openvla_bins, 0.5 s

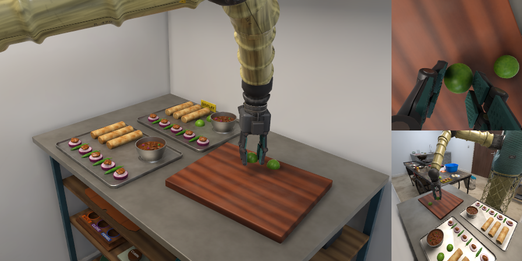R 169 76 1117, 0 90 43, 100 -4 7, 38. Base. Camera 639, 0 -90 -43

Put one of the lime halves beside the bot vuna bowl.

45 108 159 128 81 105 84 128 128 128
